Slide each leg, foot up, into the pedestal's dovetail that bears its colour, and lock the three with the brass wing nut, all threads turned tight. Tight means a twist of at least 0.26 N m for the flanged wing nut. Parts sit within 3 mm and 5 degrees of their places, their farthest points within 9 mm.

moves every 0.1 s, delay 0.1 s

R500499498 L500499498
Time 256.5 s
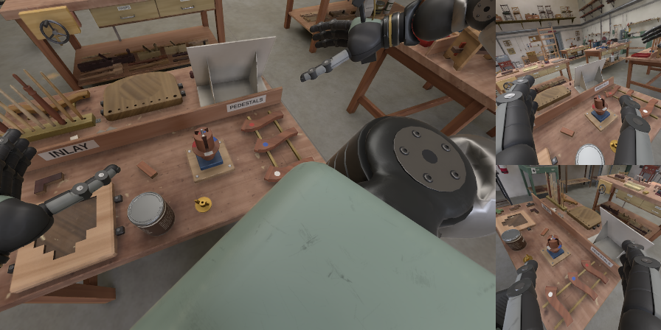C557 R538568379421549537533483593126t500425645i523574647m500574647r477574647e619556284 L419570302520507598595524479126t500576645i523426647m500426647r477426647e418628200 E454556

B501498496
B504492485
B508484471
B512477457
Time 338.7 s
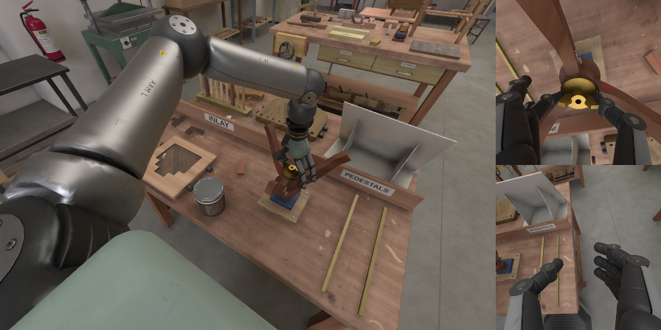C548 R634596272531570564580516442048t500467645i523532647m500532647r477532647e619552153 L534634367502600498447503585041t500530644i523422645m500472646r477423646e466531350 E533548

L498500500500511500500
L499500500501504500500
hold
hold
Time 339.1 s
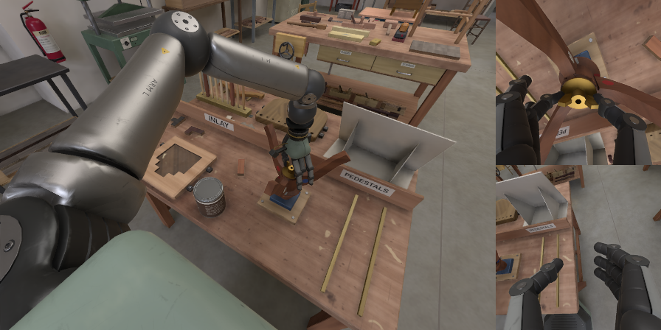C548 R633596272531570564580516442048t500467645i523532647m500532647r477532647e618552153 L533635367502600498457503590041t500530644i523422645m500472646r477423646e466530349 E533548

L499501500t500483495m500526491
L499501500500500500500t500501500m500501500
Lm500500501
Lm500500501
Lt500500499m500499500
L498501500t500501500
Lt500504500i500498499m500495500r500498499
Lt500510501i500488494m500491500r500487493
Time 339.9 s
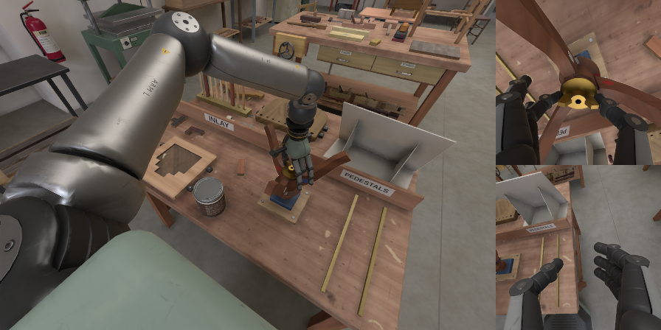C548 R634596272531570564580516442048t500467645i523532647m500532647r477532647e618552153 L534635367502600497457503590046t500533644i523422645m500469646r477423646e466530349 E533548

Lt500511501i500483491m500489500r500486492
Li500486492m500494500r500486492
Lt500502500i500488491r500487491
Lt500499500i500491493m500501500r500489492
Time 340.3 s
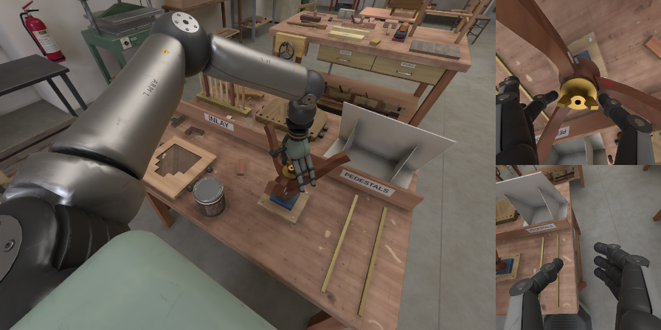C548 R633596272531570564580516442048t500467645i523532647m500532647r477532647e618552153 L533635367502600497457503590064t500542645i523407637m500460646r477409638e466530349 E533548

L503496499501500501500i500493494r500493494
L511491499502500502500r500496496
L517489495502500502500i500499499
L519492488501500502500i500496496
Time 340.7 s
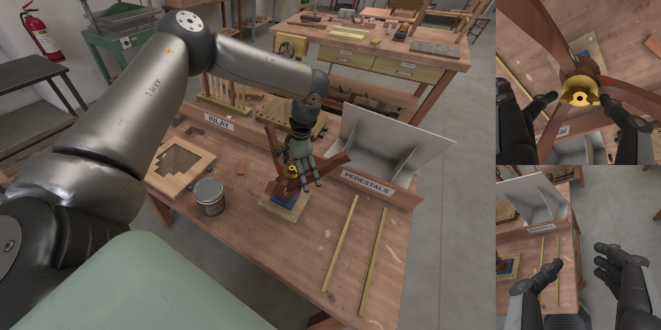C548 R634596272532570564580516442048t500467645i523532647m500532647r477532647e618552153 L537633367500600499457501590063t500542645i523401632m500460646r477399630e472529347 E533548

L516495483i500496496r500499499
L512497480
L505499479i500497498
L498500479
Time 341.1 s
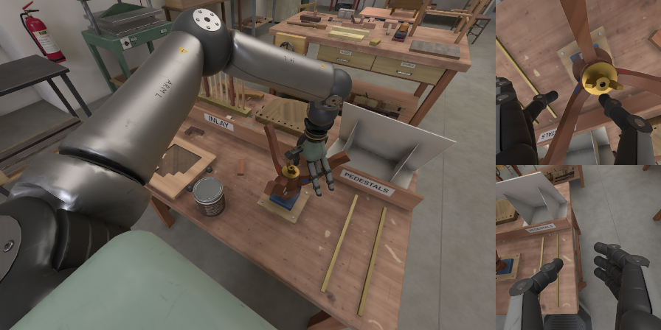C548 R633596272531570564580516442048t500467645i523532647m500532647r477532647e618552153 L543631360499600500456499590063t500542645i523400632m500460646r477398629e476528346 E533548

L492499481i500497497
L486499485e488495502
L480500491
L477500499
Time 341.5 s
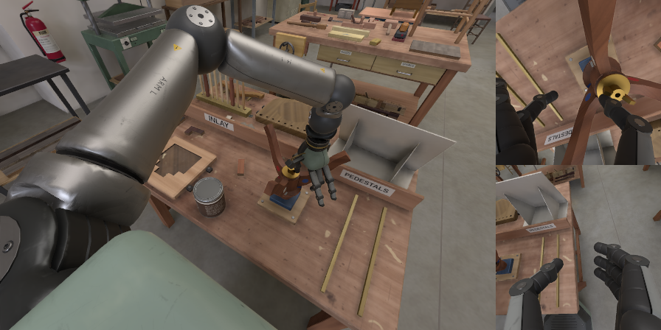C548 R633596272531570564580516442048t500467645i523532647m500532647r477532647e618552153 L539631352499600500457499590063t500541645i523397629m500460646r477398629e471526347 E533548

L479500507
L484500515
L491500519
L499500520
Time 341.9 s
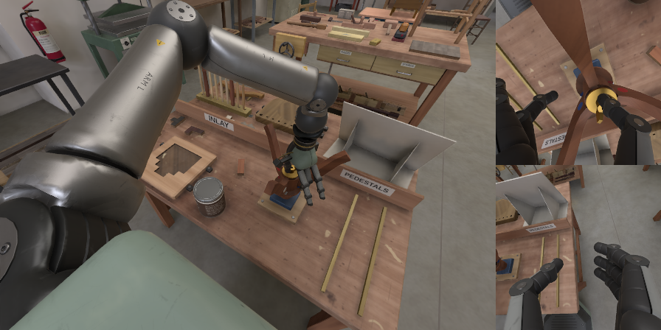C548 R633596272531570564580516442048t500467645i523532647m500532647r477532647e619552153 L533631357499600500457500590061t500539645i523397629m500460646r477398629e466526348 E533548

L507500518t500503500
L514499513
L519499506t500504500
L520499498
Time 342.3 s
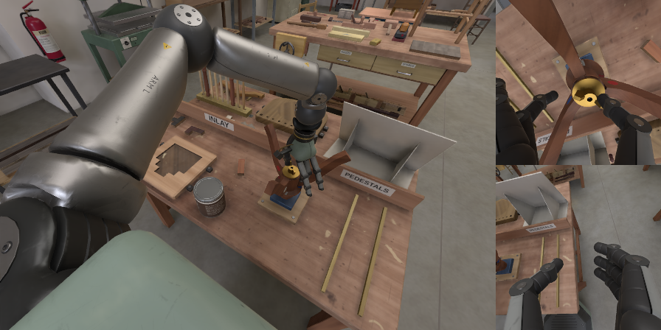C548 R634596272531570564580516442048t500467645i523532647m500532647r477532647e619552153 L537631363499600500456500590063t500541645i523397629m500460646r477398629e472528347 E533548

L517499490
L512499483t500499500
L504499480t500497500
L496499479e497496500
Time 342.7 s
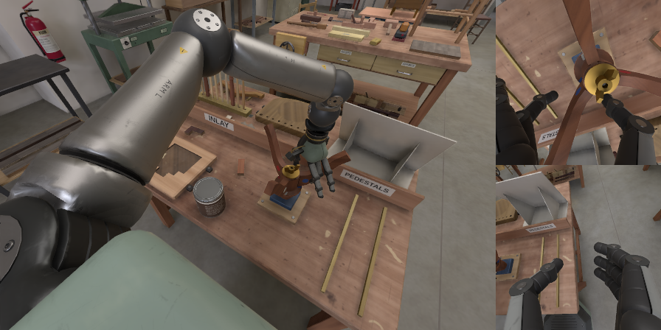C548 R633596272531570564580516442048t500467645i523532647m500532647r477532647e618552153 L543631358499600500456499590067t500546645i523397629m500460646r477398629e476528346 E533548

L488500482t500495500
L482500487t500494500
L478500495
L477500503t500497500
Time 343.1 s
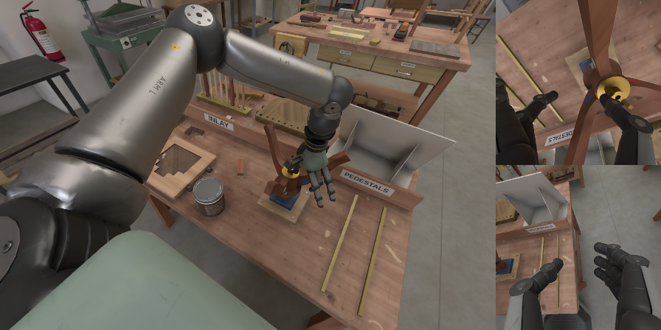C548 R633596272531570564580516442048t500467645i523532647m500532647r477532647e618552153 L539631352499600500457499590062t500541645i523397629m500460646r477398629e470527347 E533548

L481500511
L487500517
L495499520t500502501
L503499520t500504501
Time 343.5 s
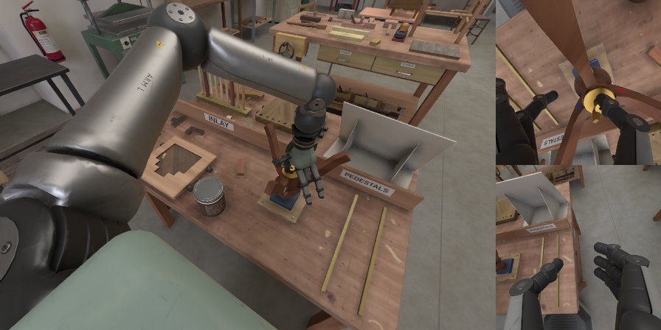C548 R633596272531570564580516442048t500467645i523532647m500532647r477532647e619552153 L533631358499600500457500590058t500537645i523397629m500460646r477398629e466527349 E533548

L510500516t500505501
L516500510t500505500
L519499502t500504500
L519499494
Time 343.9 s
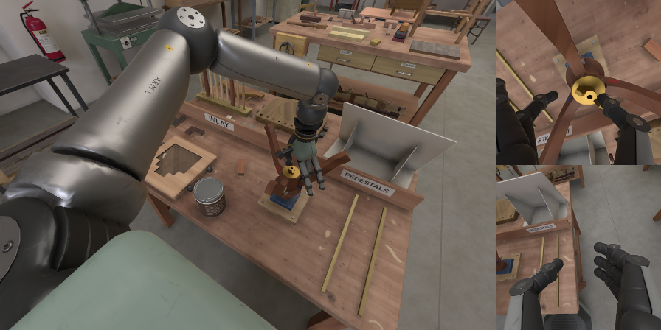C548 R634596272531570564580516442048t500467645i523532647m500532647r477532647e619552153 L538631363499600500456500590063t500542645i523397629m500460646r477398629e473529347 E533548

L515499487e515499495
L510499481e509498496
L501499478t500497499e501498499
L492500479
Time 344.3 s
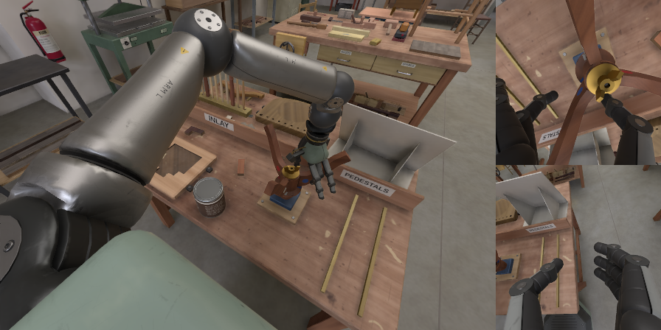C548 R633596272531570564580516442048t500467645i523532647m500532647r477532647e618552153 L544631358499600500457499590067t500545645i523397629m500460646r477398629e476528346 E533548

L485500484t500495499
L479500491
L477500499t500497500
L479500507
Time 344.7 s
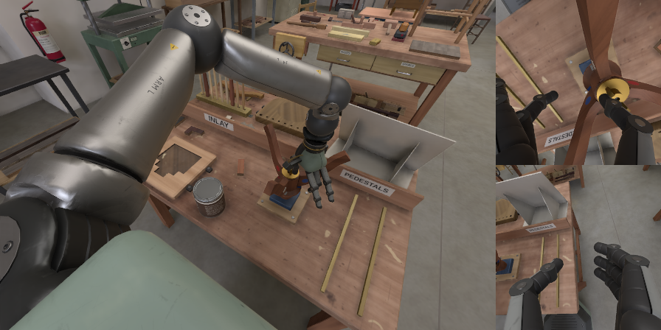C548 R633596272531570564580516443048t500467645i523532647m500532647r477532647e618552153 L537631352499600500457499590062t500540644i523397629m500460646r477398629e469527348 E533548

L484500514
L490500519
L498499521t500503501
L507499519
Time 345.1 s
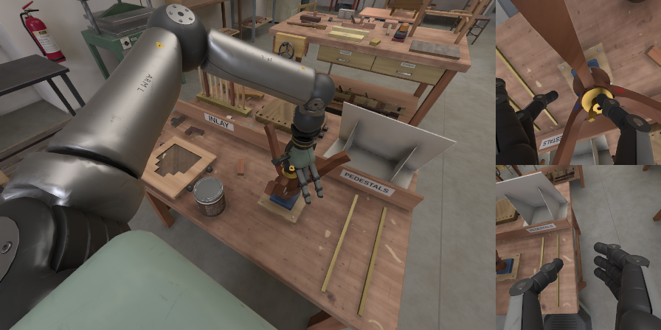C548 R633596272531570564580516442048t500467645i523532647m500532647r477532647e618552153 L532632359499600500457500590059t500538644i523397629m500460646r477398629e466528349 E533548

L509499513t500504501
Lt500504500
L501500500
hold
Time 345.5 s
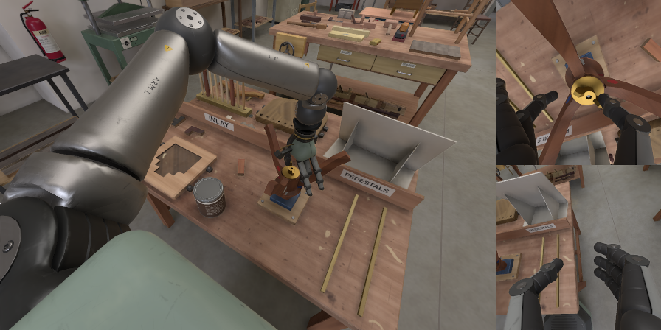C548 R633596272531570564580516442048t500467645i523532647m500532647r477532647e618552153 L535632363499600500456500590063t500541645i523397629m500460646r477398629e469528348 E533548

L499499500
L504499501
L513499502
L519499498
